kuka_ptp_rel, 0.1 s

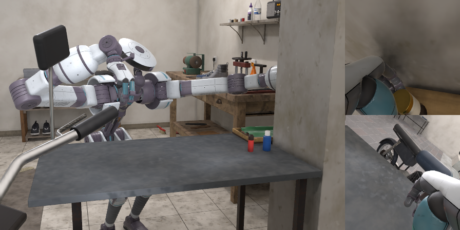R joints 152 72 -75 118 -99 97 -126, 673 -365 1034, 0 -1 -100, 98 -18 0, 36, tips 23 19 141, 23 97 142, 9 54 93. L joints 139 41 -78 33 72 -67 10, 1045 613 910, 0 0 -100, -95 -31 0, 42, tips 22 -30 153, 30 -93 155, 5 -90 154. Torso joints 174. Base. Camera 1997 -1156 1297, -77 60 -20, 62 79 0

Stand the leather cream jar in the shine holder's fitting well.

R: PTP_REL {A1 -0.05, A2 0.05, A3 -0.02, A4 -0.05, A5 -0.01, A6 -0.07, A7 -0.07}
R: GRIP(35.9)
L: PTP_REL {A1 -0.26, A2 0.47, A3 -0.03, A4 1.09, A5 -0.17, A6 -0.01, A7 0.66}
L: GRIP(27.2)
